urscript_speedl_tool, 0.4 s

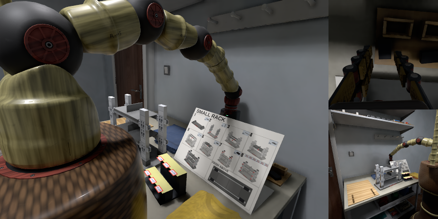R 361 432 849, 0 100 -1, 69 0 -73, 39. Base. Camera 514, 0 29 96, 100 -1 0

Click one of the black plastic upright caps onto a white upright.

speedl(in_tool([-0.005, 0.003, 0.023, 0.01, 0.02, 0.02]), a=5)
rq_move(180)
set_base([0.000, 0.000, 0.000])
